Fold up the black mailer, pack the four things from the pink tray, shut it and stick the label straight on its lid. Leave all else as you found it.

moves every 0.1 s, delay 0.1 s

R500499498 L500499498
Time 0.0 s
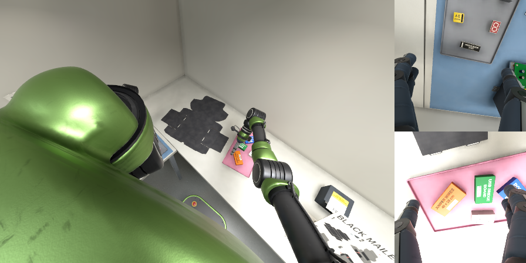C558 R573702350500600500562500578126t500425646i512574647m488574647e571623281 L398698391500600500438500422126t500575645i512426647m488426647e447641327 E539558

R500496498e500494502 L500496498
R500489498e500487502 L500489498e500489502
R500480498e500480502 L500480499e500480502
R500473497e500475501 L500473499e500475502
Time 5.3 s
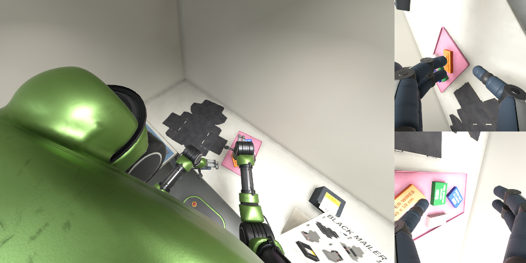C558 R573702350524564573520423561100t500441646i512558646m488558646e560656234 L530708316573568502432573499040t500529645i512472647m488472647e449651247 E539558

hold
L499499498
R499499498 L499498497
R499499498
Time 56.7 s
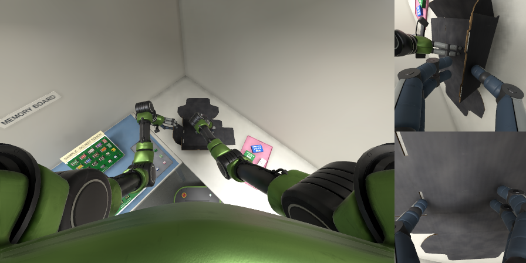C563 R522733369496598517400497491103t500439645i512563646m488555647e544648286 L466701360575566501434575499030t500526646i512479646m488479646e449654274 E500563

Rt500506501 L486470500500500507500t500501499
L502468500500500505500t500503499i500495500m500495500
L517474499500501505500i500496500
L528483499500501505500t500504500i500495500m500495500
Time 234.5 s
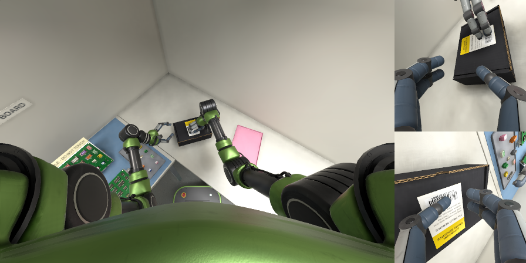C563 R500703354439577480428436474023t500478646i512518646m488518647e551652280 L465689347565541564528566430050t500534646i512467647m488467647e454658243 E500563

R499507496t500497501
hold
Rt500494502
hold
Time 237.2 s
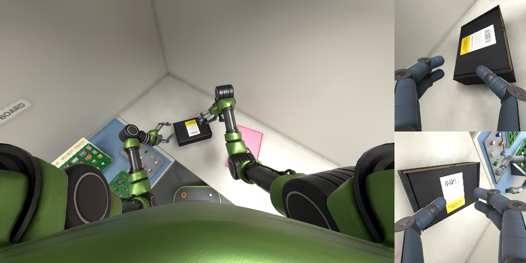C563 R520682360439576479428435475044t500469646i512530647m488530647e556650284 L465689347565541564528566430050t500534646i512467647m488467647e454658242 E500563

R544497522t500498500
R524498511i500501500m500501500
hold
R501499499
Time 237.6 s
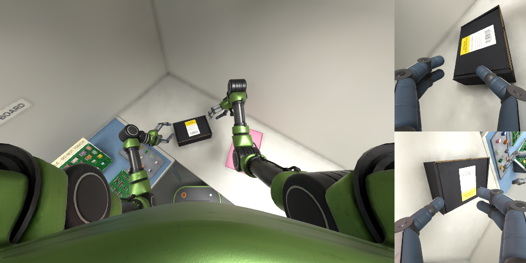C563 R534681367439576479428435475050t500466646i512533647m488533646e560647290 L465689347565541564528566430050t500534646i512467647m488467647e454658242 E500563

hold
hold
hold
hold
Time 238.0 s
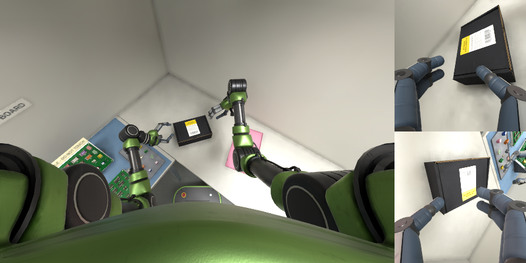C563 R534681367439576479428436475050t500466646i512533647m488533646e561647291 L465689347565541564528566430050t500534646i512467647m488467647e455658242 E500563

R500500500
hold
hold
hold
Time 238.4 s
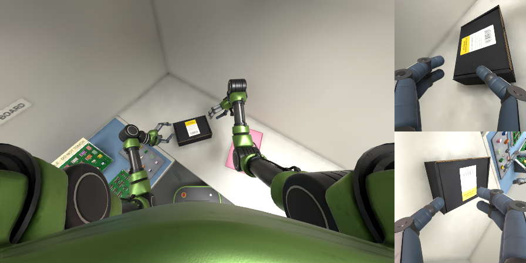C563 R534681367439576479428435475050t500466646i512533647m488533646e560647291 L465689347565541564528566430050t500534646i512467647m488467647e454658242 E500563

hold
hold
hold
hold
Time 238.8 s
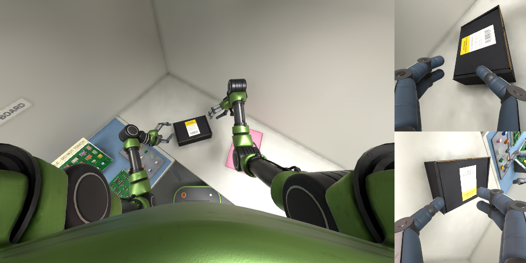C563 R534681367439576479428436475050t500466646i512533647m488533646e560647291 L465689347565541564528566430050t500534646i512467647m488467647e454658242 E500563

done
